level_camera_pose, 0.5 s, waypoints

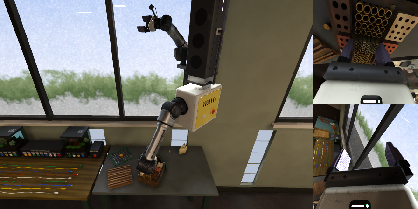R -101 -22 1198, -92 1 38, 30 -59 75, 94. L -51 1092 984, 0 100 0, 94 0 -35, 57. Base. Camera 1189, 0 44 90, 100 0 0
R475494549408501538530441575094 L487773496500600500594500465057 B500500500

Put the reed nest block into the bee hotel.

R475494549407503537528441575094 L487774496500600500594500465072
